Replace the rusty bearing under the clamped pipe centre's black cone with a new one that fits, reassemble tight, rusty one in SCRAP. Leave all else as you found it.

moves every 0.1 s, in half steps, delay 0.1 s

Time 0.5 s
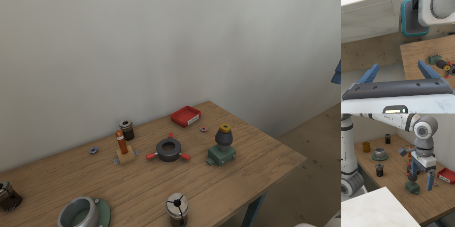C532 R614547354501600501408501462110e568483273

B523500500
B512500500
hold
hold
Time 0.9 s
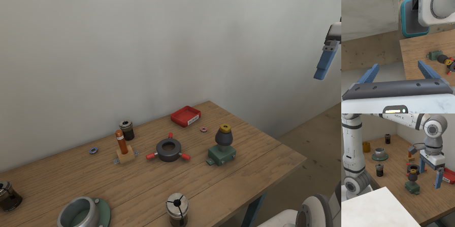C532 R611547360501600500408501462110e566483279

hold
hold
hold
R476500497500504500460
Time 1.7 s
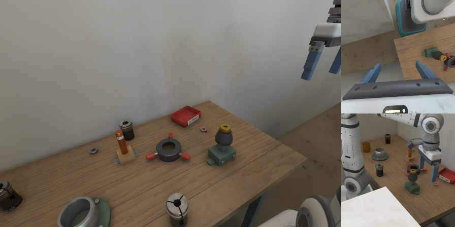C532 R597548359500600500404500472089e563482273

R393506489500520500460
R393510491500522500500
R394512493500522500500
R394514493500520502500
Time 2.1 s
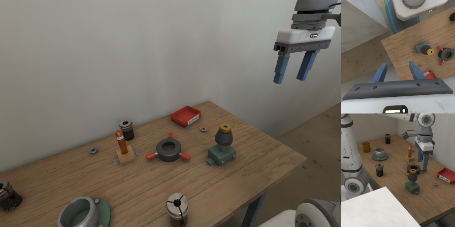C532 R574550357501600500401501487053e563483265

R396518493500520502500
R397522491500522502500
R399526491500522502500
R406530493500520502500
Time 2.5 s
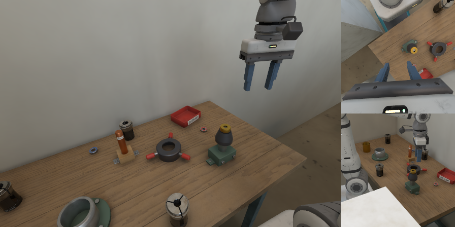C532 R553554355501600500400501502049e565483264

R416532494500518502500
R438528497500514500500
R462518498500508500500
R482510499500504502500
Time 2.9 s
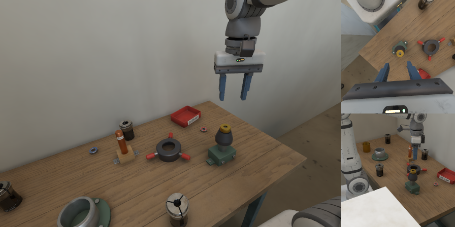C532 R539560354501600500401501512049e566483267

hold
hold
R500500500
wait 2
R500520500
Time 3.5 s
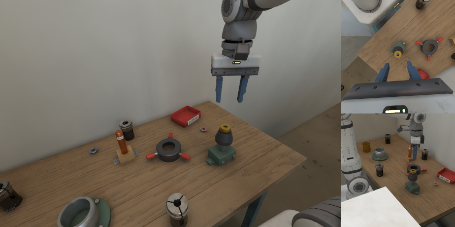C532 R539560354500600500401500513049e566483267

R500544500498500500500
R500568500
R502580500
R502580498
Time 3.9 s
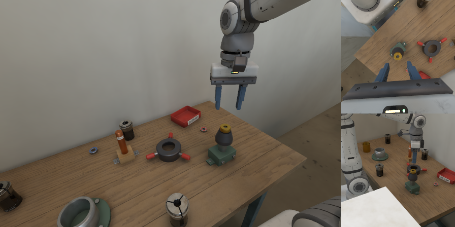C532 R538571354500600499401500513049e565482271

R502572500
R500556500
R500540500
R500520498
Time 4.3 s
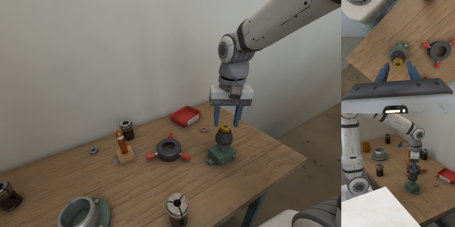C532 R539585354500600499401500513049e563482277

hold
hold
R500498500500500500460
R500500500500500500460
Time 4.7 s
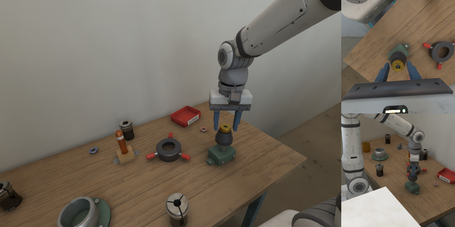C532 R539586354500600500401500513049e563482277

R500500500500500500460
R500500500500500500460
hold
hold
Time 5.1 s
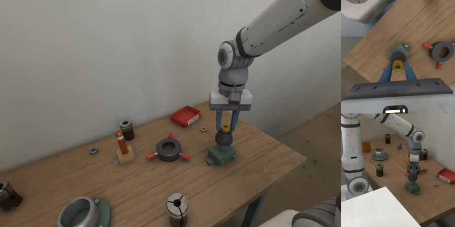C532 R539586354500600500401500513033e563482277

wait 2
R500500500500486500500
R500500500500472500500
R500500500500452500500
R500500500500436500500
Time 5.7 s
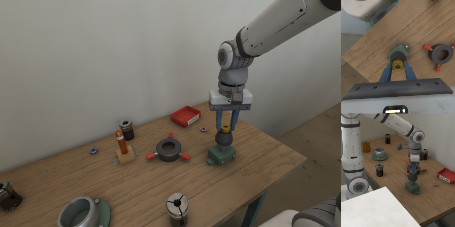C532 R539586354500600500400500500033e563482277

R498500500500418502500
R498500500500404502500
R498500500500398502500
R498500500500398502500
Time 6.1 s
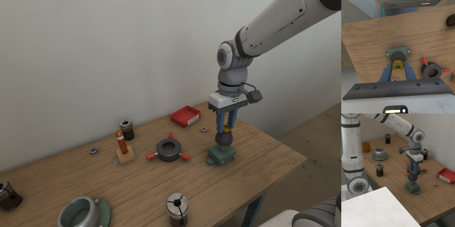C532 R538586354501600500419500442033e563482277

R500500500500398502500
R500500500500398502500
R500500498498398502500
R500500498498398502500
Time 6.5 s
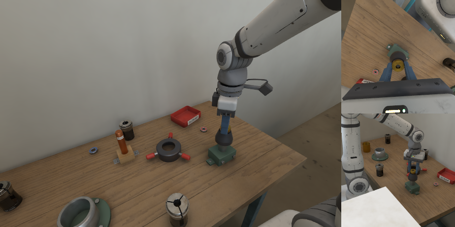C532 R538586354501600500479501402033e563482276

R500500498498398502500
R500500498498398502500
R500500498498398502500
R500500500498398502500
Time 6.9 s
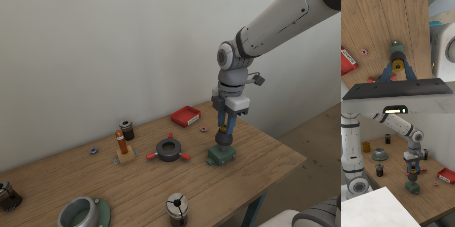C532 R538586353500600501551500414033e563482276

R500500500498398500500
R500500500500398500500
R502500500500396502500
R502500500500404502500
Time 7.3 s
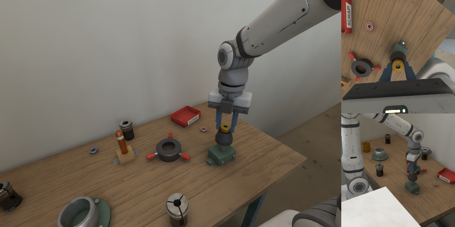C532 R539586353500600500596500471033e563482276

R500500500500438500500
R500500500
hold
hold
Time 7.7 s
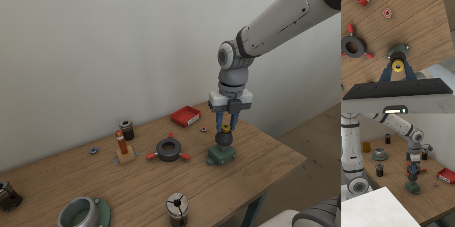C532 R539586353500600500600500507033e563482276

R500500500500502500510
R500500502500512500508
R500500502500550500500
R500500502500588500500
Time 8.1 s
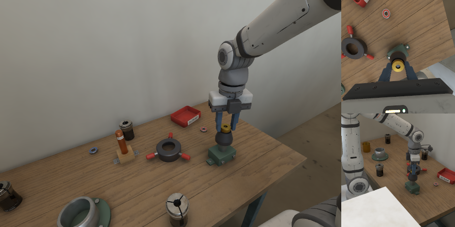C532 R539586353500600500600500492043e563482276

R500500500500608500500
R500500500500614500500
R500500500500614498500
R500500500500614498500
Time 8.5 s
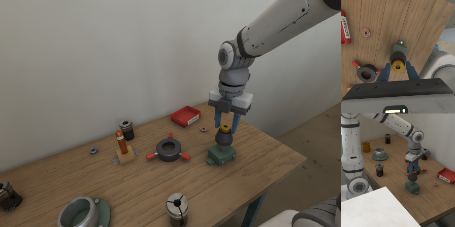C532 R539586353500600500563500423041e563482276

R500500500500614498500
R500500500500614500500
R500498500500614500500
R500498500500614500500
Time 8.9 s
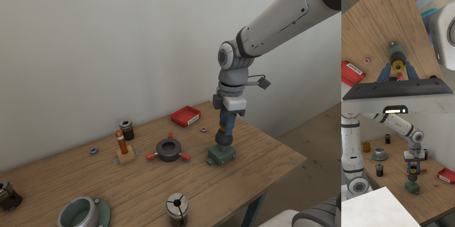C532 R539586354500600500486500401041e563482276

R500500500500614498500
R500500500500614498500
R500500500500614500500
R500500500500614500500
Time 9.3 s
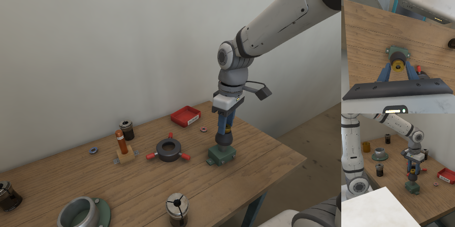C532 R539586354500600500417500444041e563482276

R500500500500614500500
R500500500500614498500
R500500500500614500500
R500500500500612500500
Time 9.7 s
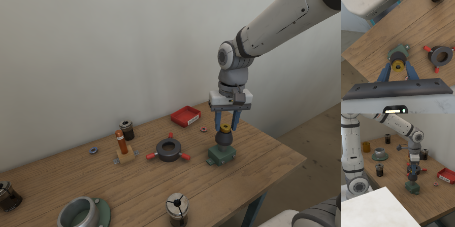C532 R539586354500600500403500523041e563482276

R500500500500614500500
R500500500500614498500
R500500500500614500500
R500500500500614500500
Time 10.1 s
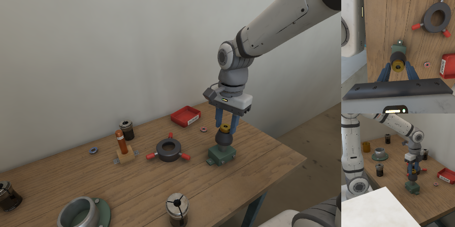C532 R539586354500600500451500587041e563482276

R500498500500614500500
R500498500500614498500
R500500500500614498500
R500500500500614500500
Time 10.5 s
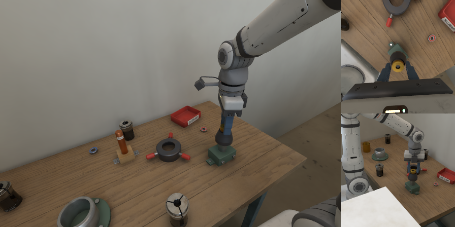C532 R539586354500600500531500595041e563482276

R500500500500614500500
R500500500500606498460
R500500500500564498500
R500498500500514500500
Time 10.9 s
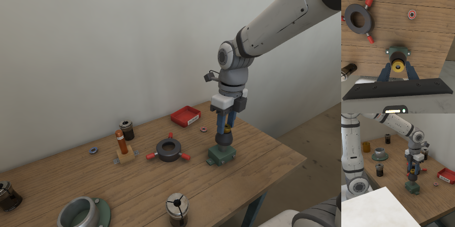C532 R539586354500600500584500554037e563482277

R500498500500456502500
R500496500500412502500
R500496500500390502500
R500496500500386502500
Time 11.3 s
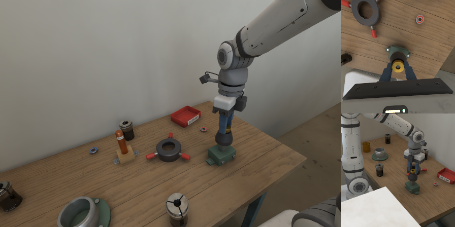C532 R539586354500600500547500588033e563482276

R500496500500386502500
R500496500500386502500
R500494500498386502500
R500494500498386502500
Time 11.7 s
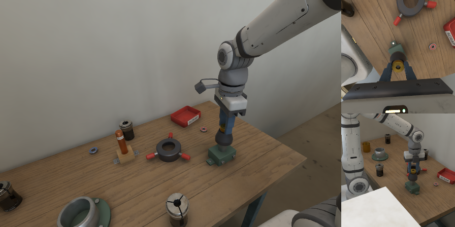C532 R539586353500600500467500594033e563482276

R500494500500386502500
R500494500500386500500
R500494502500386500500
R500494502500386502500
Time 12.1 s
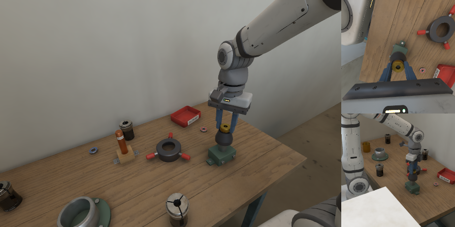C532 R539586353500600500408500539033e563482276

R500494502500386502500
R500494502500386502500
R500494502500386502500
R500494502500386502500
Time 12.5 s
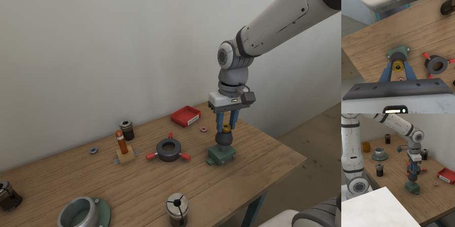C532 R539586353500600500409500459033e563482276

R500494502500386502500
R500494502500386502500
R498494500500386502500
R498494500498386502500
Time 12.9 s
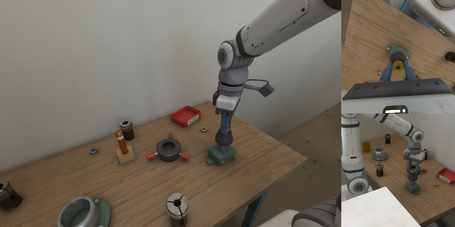C532 R539586353501600500469501405033e563482276

R498494500498386502500
R498494500498386502500
R498494500498386502500
R498494500498386502500
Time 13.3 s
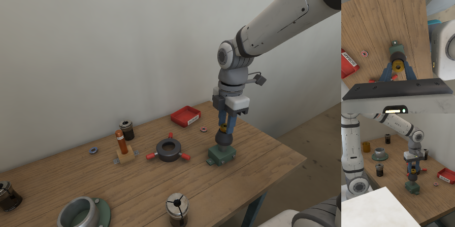C532 R539586354501600500549500413033e563482276

R498494500498386502500
R500494500500386502500
R500494500500386502500
R500494500500394502500
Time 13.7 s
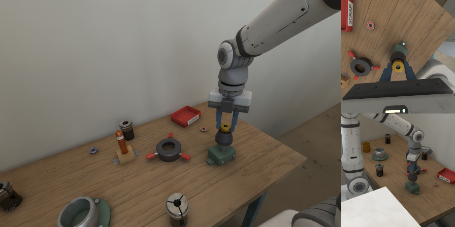C532 R539586354501600500597499477033e563482276

R500494500500432502500
R500494500500472502500
hold
hold
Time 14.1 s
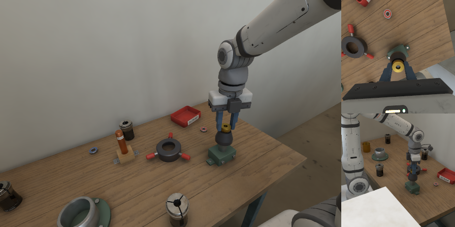C532 R539586354500600500600500508033e563482276

R500500500500500500500
hold
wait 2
R500498500500502500510
R500496500500512500508
